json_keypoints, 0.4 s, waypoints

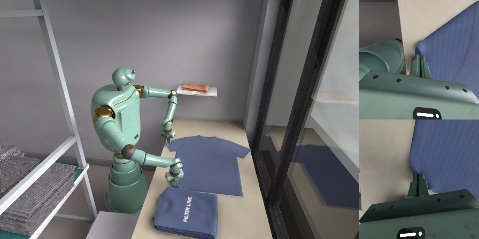R 544 -254 816, -12 17 -98, 80 61 1, 3. L 346 220 816, 2 21 -98, 100 -10 0, 2. Base. Camera 892 -1265 1877, -26 85 -47, 96 29 1
{"right": {"points": [558.8, -274.9, 933.8, 535.1, -261.1, 816.4, 553.2, -247.3, 816.6]}, "left": {"points": [343.0, 194.9, 933.5, 356.6, 218.5, 816.1, 334.6, 220.7, 816.1]}, "base": [0.0, 0.0, 0.000]}

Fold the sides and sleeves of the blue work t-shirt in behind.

{"right": {"points": [555.7, -275.4, 945.6, 532.7, -260.3, 828.3, 548.6, -248.2, 828.5]}, "left": {"points": [339.8, 194.0, 946.3, 354.7, 217.4, 828.9, 330.4, 220.1, 828.9]}, "base": [-0.2, 0.0, -0.001]}
